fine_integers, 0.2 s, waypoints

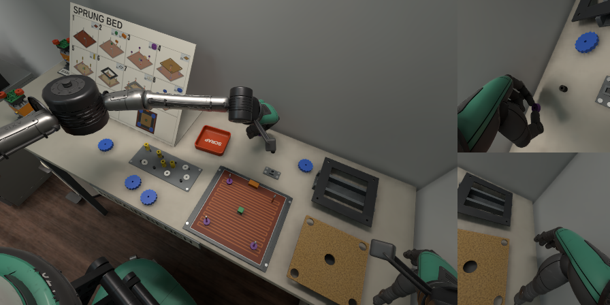R 520 -429 109, 0 0 -100, 98 -19 0, 96, tips 15 -12 123, 21 106 124, 4 106 125, -13 107 122, -28 104 102. L 672 -3 45, 7 22 -97, -96 27 0, 4, tips 18 -33 106, 18 -59 108, 7 -44 65, -10 -41 58, -21 -41 53. Base. Camera 257 -211 603, 45 34 -83, 65 -76 4
52021,-42929,10907,24182,20001,51,9600,1505,-1207,12306,2110,10568,12423,397,10636,12531,-1253,10673,12161,-2815,10439,10221,67162,-278,4508,-17850,23493,1988,356,1832,-3305,10594,1814,-5930,10798,679,-4392,6468,-980,-4107,5822,-2143,-4117,5268,0,0,0

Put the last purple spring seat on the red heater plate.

52013,-42963,10886,24183,19999,55,9600,1492,-1201,12307,2112,10562,12425,393,10631,12533,-1256,10666,12164,-2816,10434,10224,63549,-4330,5005,-17825,23519,2190,45,1831,-3419,10446,1864,-5541,10632,676,-4392,6499,-980,-4200,5743,-2097,-4121,5257,-1,-7,-1
